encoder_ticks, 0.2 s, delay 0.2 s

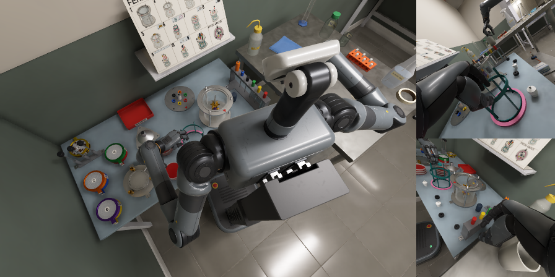R joints -25 64 23 127 97 -74 -21, 386 -352 248, -20 15 -97, 74 68 -4, 3, tips 17 32 123, 25 61 125, 6 43 74, -13 40 67. L joints -37 25 15 129 93 -75 -76, 310 243 128, 19 -42 -89, -37 81 -46, 24, tips 17 -27 123, 25 -67 125, 6 -67 124, -13 -40 67. Torso joints 782. Base. Camera -102 236 1043, 38 -12 -92, -34 -94 -2
1765,2781,2309,3488,3148,1205,1804,3,17,32,123,25,61,125,6,43,74,-13,40,67,1627,2330,2218,3515,3112,1191,1186,24,17,-27,123,25,-67,125,6,-67,124,-13,-40,67,782,0,0,2048

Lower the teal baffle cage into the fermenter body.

1766,2782,2308,3488,3148,1205,1805,3,17,33,123,25,61,125,6,43,75,-13,40,67,1648,2330,2203,3476,3104,1197,1168,24,17,-27,123,25,-67,125,6,-66,125,-13,-40,67,782,0,0,2048
